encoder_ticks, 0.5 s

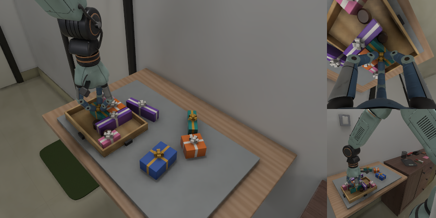R joints -33 31 106 -7 36 -78, 392 268 71, 1 0 -100, -45 89 0, 16, tips 0 -17 146, 13 8 145, -14 8 146. Torso joints 281. Base. Camera 222 -293 528, 46 61 -64, 81 -58 2
1670,2406,3256,1964,2455,1161,16,0,-17,146,13,8,145,-14,8,146,281,0,0,2048

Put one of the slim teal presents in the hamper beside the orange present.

1670,2407,3256,1964,2455,1161,32,0,-26,146,23,13,146,-22,13,146,281,0,0,2048
